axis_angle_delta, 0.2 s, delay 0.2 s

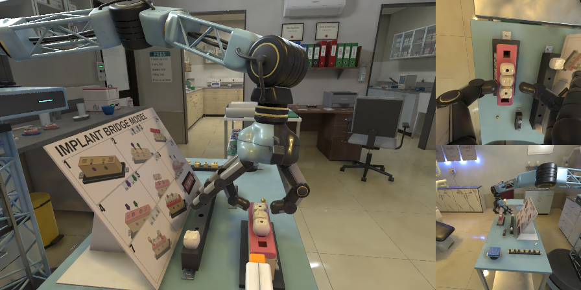R 900 -66 965, -6 -9 -99, -99 -13 7, 39, tips 0 -32 158, 30 124 158, 0 30 160, -30 123 158. Camera 916 -481 1224, -23 93 -29, 97 23 -1

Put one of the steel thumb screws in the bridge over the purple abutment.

position: -1.2 2.6 1.2; rotation: 0.02 -0.15 0.99 21.6; gripper: 3.9; thumb: 0.0 -0.1 0.0; index: 0.0 0.0 0.0; middle: 0.0 0.0 0.0; ring: 0.0 0.1 -0.1
